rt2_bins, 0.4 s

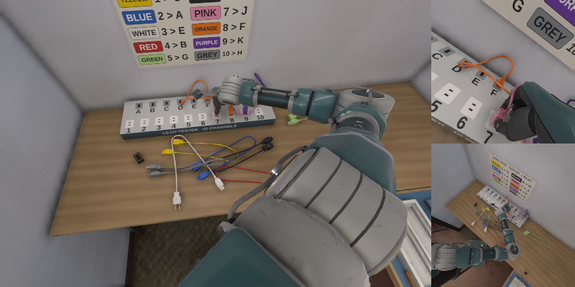R 490 -443 86, 6 6 -100, 80 -60 1, 5, tips 15 35 125, 15 66 126, 7 43 74, -10 40 66, -21 39 59. Base. Head -45 57. Camera 101 -55 693, 38 -38 -84, -71 -71 0

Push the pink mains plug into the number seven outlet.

0 124 129 118 128 128 128 255 129 132 127 129 121 126 128 128 127 128 128 127 128 128 127 128 128 128 128 128
